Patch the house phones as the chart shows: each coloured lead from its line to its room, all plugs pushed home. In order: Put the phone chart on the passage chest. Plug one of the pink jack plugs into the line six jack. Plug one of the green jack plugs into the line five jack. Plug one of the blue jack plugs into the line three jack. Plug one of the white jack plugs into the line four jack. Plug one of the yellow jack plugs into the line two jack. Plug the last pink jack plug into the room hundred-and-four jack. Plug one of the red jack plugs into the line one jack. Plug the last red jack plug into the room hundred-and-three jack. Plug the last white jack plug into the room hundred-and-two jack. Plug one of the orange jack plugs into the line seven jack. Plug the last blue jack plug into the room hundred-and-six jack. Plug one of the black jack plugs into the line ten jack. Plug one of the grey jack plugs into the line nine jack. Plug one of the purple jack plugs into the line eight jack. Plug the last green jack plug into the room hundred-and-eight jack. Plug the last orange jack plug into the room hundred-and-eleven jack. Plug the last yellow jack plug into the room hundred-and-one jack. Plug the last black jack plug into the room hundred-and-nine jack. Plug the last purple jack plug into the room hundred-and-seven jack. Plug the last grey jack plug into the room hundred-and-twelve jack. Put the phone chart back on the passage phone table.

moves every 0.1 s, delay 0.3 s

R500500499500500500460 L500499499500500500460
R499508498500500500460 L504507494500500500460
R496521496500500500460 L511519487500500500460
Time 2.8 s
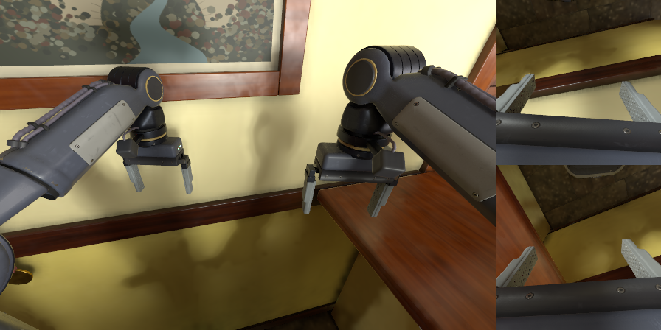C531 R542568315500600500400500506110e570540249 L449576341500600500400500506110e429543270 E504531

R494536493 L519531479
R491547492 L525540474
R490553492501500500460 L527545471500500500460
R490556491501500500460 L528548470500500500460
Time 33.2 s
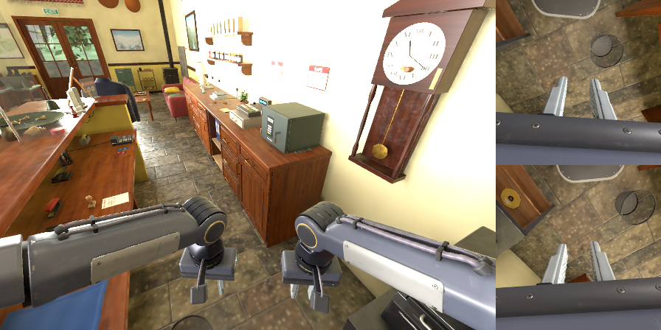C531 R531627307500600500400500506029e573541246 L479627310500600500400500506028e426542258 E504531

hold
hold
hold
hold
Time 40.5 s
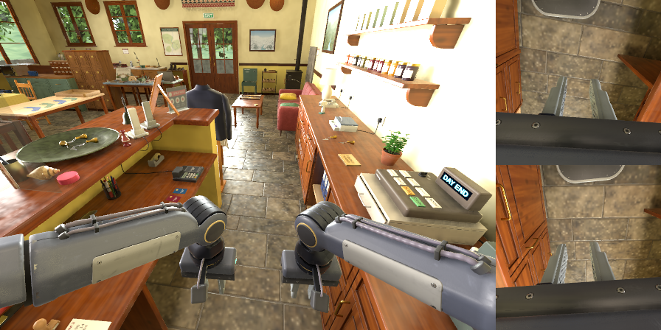C531 R531627308500600500400500506029e573541243 L479627311500600500400500506028e426542255 E504531

B558503497
B554503497
B547503498
B541502498
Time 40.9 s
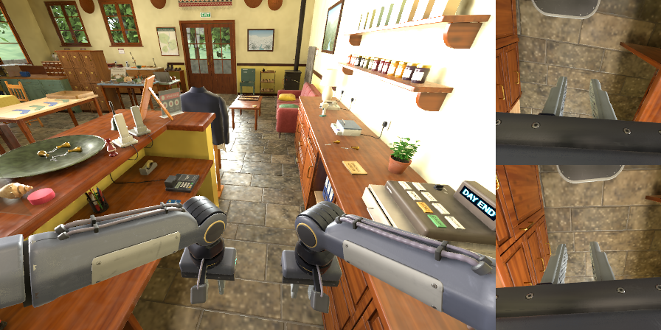C531 R531627307500600500400500506029e573541244 L479627310500600500400500506028e426542255 E504531

B534502499
B526501499
B518501499
B510500499
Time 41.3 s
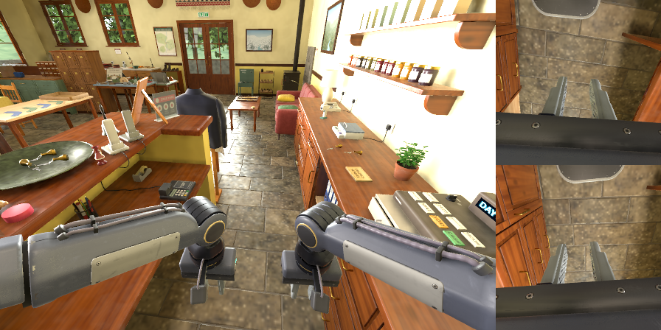C531 R531627307500600500400500506029e573541246 L479627310500600500400500506028e426542258 E504531

B504500500
B503500500
B506500500
B511500500
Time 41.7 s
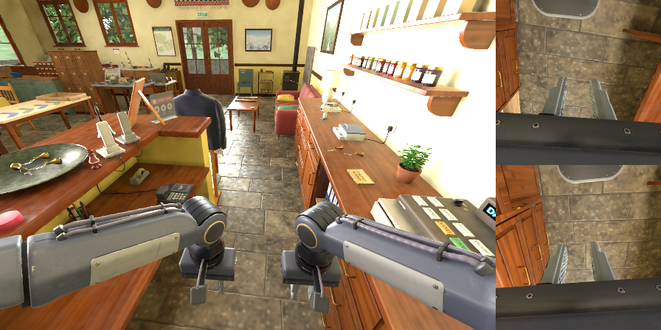C531 R531627307500600500400500506029e573541246 L479627310500600500400500506028e426542258 E504531

B515500500
B518500499
B522499499
B525499499
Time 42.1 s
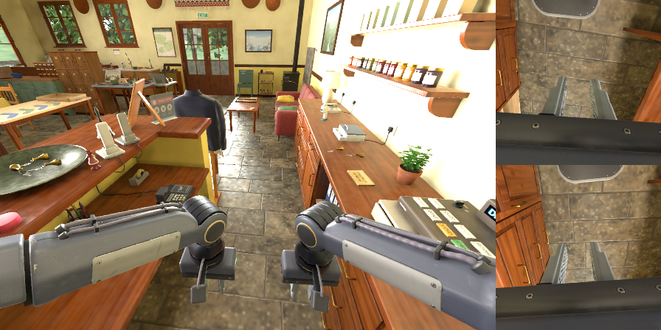C531 R531627308500600500400500507029e573541248 L479627311500600500400500506028e426542259 E504531

B529499499
B533499499
B537499499
B540499499
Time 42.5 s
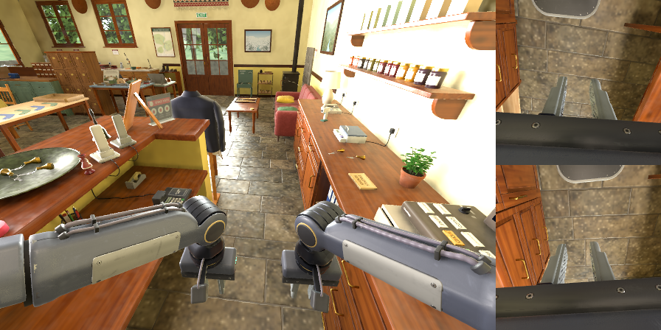C531 R531627308500600500400500507029e573541246 L479627311500600500400500506028e426542258 E504531

B543499499
B547498498
B549498498
B553498498
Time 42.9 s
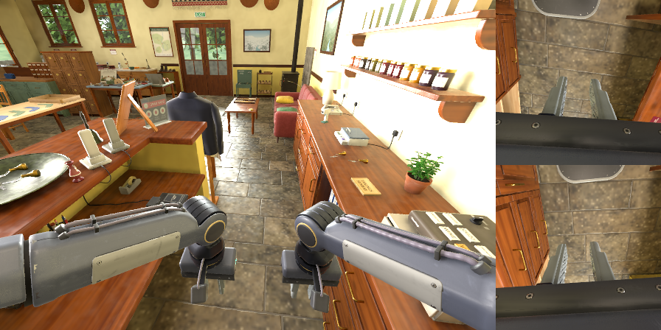C531 R531627308500600500400500506029e573541245 L479627311500600500400500506028e426542257 E504531

B555499499
B559498498
B561498498
B564498498
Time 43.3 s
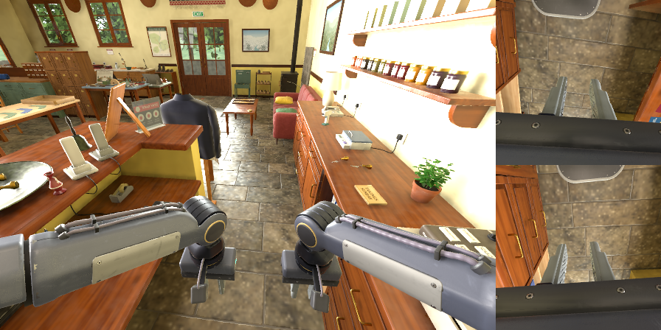C531 R531627308500600500400500506029e572541245 L479627311500600500400500506028e426542256 E504531

B567498498
B568498498
B569498498
B571498498
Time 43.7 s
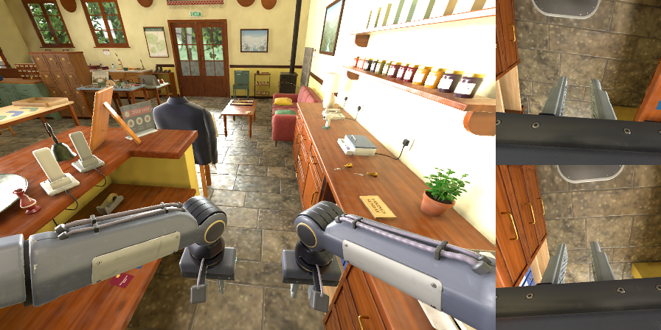C531 R531627308500600500400500506029e572541244 L479627311500600500400500506028e426542256 E504531

B572498498
B575498497
B575497497
B577497498
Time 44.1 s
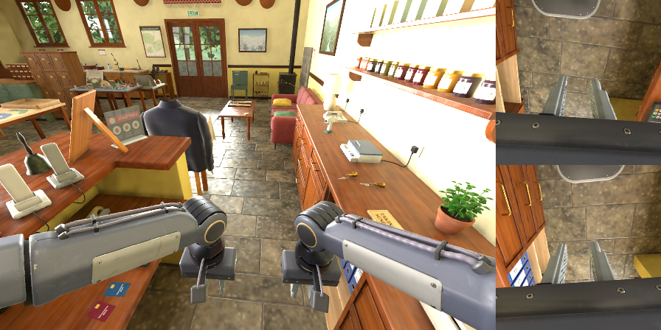C531 R531627308500600500400500506029e573541248 L479627311500600500400500506028e426542260 E504531

B579498498
B579498497
B580497497
B581497498
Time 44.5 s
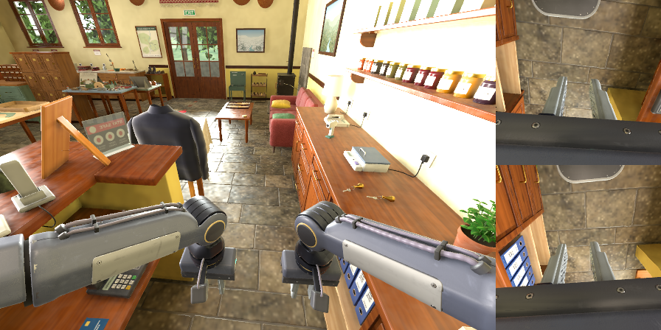C531 R531627307500600500400500506029e572541243 L479627310500600500400500506028e426542255 E504531

B580498498
B583498497
B579497497
B581497498
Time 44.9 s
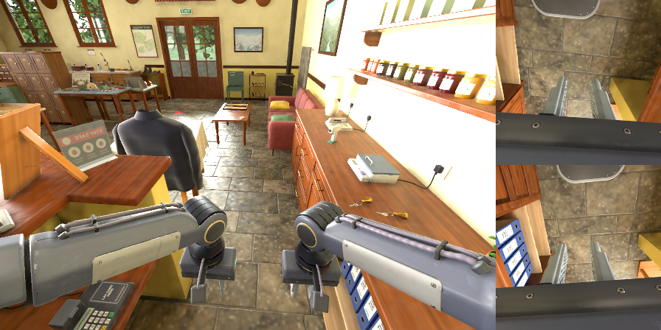C531 R531627308500600500400500506029e572541243 L479627311500600500400500506028e426542255 E504531

B578498498
B580498497
B578497497
B577497498
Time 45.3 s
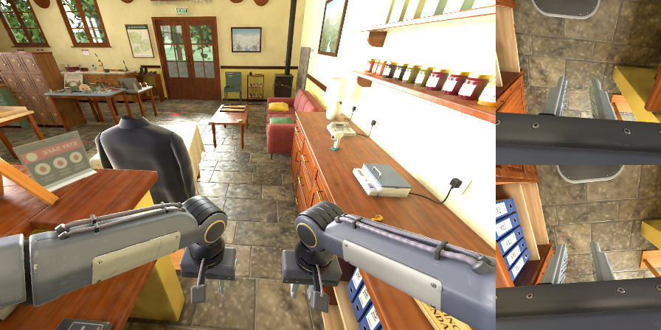C531 R531627308500600500400500507029e572541243 L479627311500600500400500506028e426542255 E504531

B577498498
B574498498
B574498498
B571498498
